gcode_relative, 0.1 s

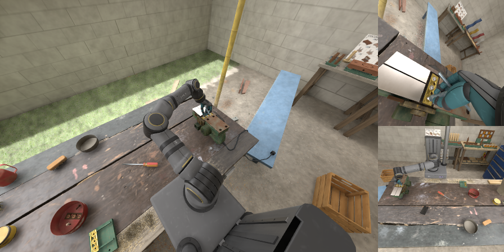R 383 -321 974, -9 19 -98, -48 -87 -13, 4, tips 12 32 104, 19 48 105, 5 48 105. Base. Head -38 52. Camera -1 111 1559, 49 -39 -78, -62 -78 0

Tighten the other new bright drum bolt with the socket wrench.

G91 G1 X0.3 Y0.8 Z0.1 A-3.3 B0.2 C0.0 S0.0
